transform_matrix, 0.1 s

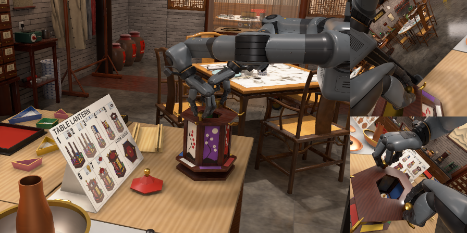R 493 -12 257, 0 0 -100, 94 35 0, 16, tips 14 29 123, 25 61 124, 6 63 124, -14 43 56. L 527 155 259, 0 0 -100, 98 -18 0, 16, tips 17 -30 123, 25 -62 124, 6 -63 125, -14 -43 56. Base. Camera 286 1460 712, 23 -91 -33, -97 -26 3
right matrix: -0.347 0.938 -0.001 0.493 0.938 0.347 0.002 -0.012 0.002 0.000 -1.000 0.257; gripper: 0.016; thumb: 0.014 0.029 0.123; index: 0.025 0.061 0.124; middle: 0.006 0.063 0.124; ring: -0.014 0.043 0.056
left matrix: 0.182 0.983 -0.004 0.527 0.983 -0.182 -0.002 0.155 -0.003 -0.004 -1.000 0.259; gripper: 0.016; thumb: 0.017 -0.030 0.123; index: 0.025 -0.062 0.124; middle: 0.006 -0.063 0.125; ring: -0.014 -0.043 0.056
base: 0.000 0.000 0.000

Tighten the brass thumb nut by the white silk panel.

right matrix: -0.388 0.922 -0.001 0.493 0.922 0.388 0.002 -0.014 0.002 0.000 -1.000 0.258; gripper: 0.003; thumb: 0.016 0.036 0.122; index: 0.025 0.058 0.123; middle: 0.006 0.059 0.123; ring: -0.013 0.042 0.056
left matrix: 0.113 0.994 -0.004 0.526 0.994 -0.113 -0.002 0.154 -0.003 -0.004 -1.000 0.258; gripper: 0.002; thumb: 0.017 -0.038 0.121; index: 0.025 -0.059 0.123; middle: 0.006 -0.059 0.124; ring: -0.013 -0.042 0.057
